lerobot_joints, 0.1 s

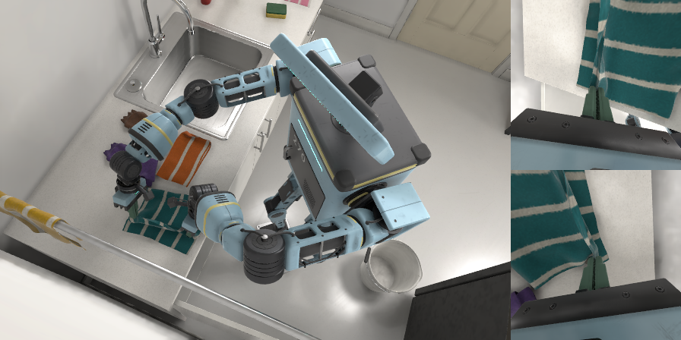R joints 86 13 -87 45 97 -63 -111, 635 -79 973, 17 38 -91, 62 68 39, 2. L joints 110 4 -126 92 82 -64 46, 474 38 964, 32 16 -93, -64 -69 -34, 3. Torso joints 521. Base. Camera 469 400 2173, -21 -38 -90, -94 33 7
{"right_j1.pos": 85.9, "right_j2.pos": 12.5, "right_j3.pos": -87.1, "right_j4.pos": 44.5, "right_j5.pos": 97.3, "right_j6.pos": -63.3, "right_j7.pos": -111.1, "right_grip.pos": 2, "left_j1.pos": 109.8, "left_j2.pos": 4.3, "left_j3.pos": -125.5, "left_j4.pos": 91.9, "left_j5.pos": 82.5, "left_j6.pos": -63.8, "left_j7.pos": 46.1, "left_grip.pos": 2, "t1.pos": 521.3, "forward.pos": 0.0, "left.pos": 0.0, "turn_left.pos": 0.0}

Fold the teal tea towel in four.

{"right_j1.pos": 84.4, "right_j2.pos": 8.3, "right_j3.pos": -86.6, "right_j4.pos": 36.7, "right_j5.pos": 97.3, "right_j6.pos": -63.2, "right_j7.pos": -115.1, "right_grip.pos": 0, "left_j1.pos": 107.7, "left_j2.pos": 5.3, "left_j3.pos": -125.9, "left_j4.pos": 90.5, "left_j5.pos": 81.9, "left_j6.pos": -62.2, "left_j7.pos": 45.2, "left_grip.pos": 1, "t1.pos": 521.3, "forward.pos": -0.1, "left.pos": 0.0, "turn_left.pos": 0.0}
